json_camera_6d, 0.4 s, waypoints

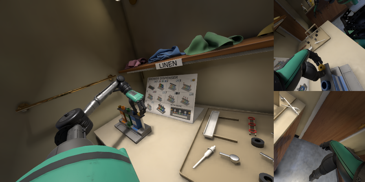R 450 268 -94, 27 92 27, 88 -36 33, 96, tips 15 -12 123, 21 106 124, 4 106 125, -13 107 122, -28 104 102. L 16 126 604, 30 92 27, -70 2 71, 22, tips 18 -27 125, 23 -63 125, 7 -63 125, -10 -43 56, -22 -42 51. Base. Head 67 9. Camera 438, -27 -92 -27
{"right": {"position": [0.450, 0.268, -0.094], "rotation": [-0.399, -0.149, 0.905, 0.876, -0.355, 0.328], "gripper": 0.096, "thumb": [0.015, -0.012, 0.123], "index": [0.021, 0.106, 0.124], "middle": [0.004, 0.106, 0.125], "ring": [-0.013, 0.107, 0.122], "little": [-0.028, 0.104, 0.102]}, "left": {"position": [0.016, 0.126, 0.604], "rotation": [-0.646, 0.398, -0.652, -0.704, 0.021, 0.710], "gripper": 0.022, "thumb": [0.018, -0.027, 0.125], "index": [0.023, -0.063, 0.125], "middle": [0.007, -0.063, 0.125], "ring": [-0.010, -0.043, 0.056], "little": [-0.022, -0.042, 0.051]}, "base": [0.000, 0.000, 0.000], "head": [1.169, 0.166]}

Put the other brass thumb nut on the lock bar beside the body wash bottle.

{"right": {"position": [0.450, 0.268, -0.095], "rotation": [-0.399, -0.150, 0.904, 0.876, -0.355, 0.328], "gripper": 0.096, "thumb": [0.015, -0.012, 0.123], "index": [0.021, 0.106, 0.124], "middle": [0.004, 0.106, 0.125], "ring": [-0.013, 0.107, 0.122], "little": [-0.028, 0.104, 0.102]}, "left": {"position": [0.015, 0.126, 0.604], "rotation": [0.097, 0.253, -0.963, -0.954, 0.298, -0.017], "gripper": 0.031, "thumb": [0.016, -0.022, 0.125], "index": [0.023, -0.069, 0.125], "middle": [0.007, -0.070, 0.125], "ring": [-0.010, -0.042, 0.057], "little": [-0.022, -0.041, 0.053]}, "base": [0.000, 0.000, 0.000], "head": [1.168, 0.166]}
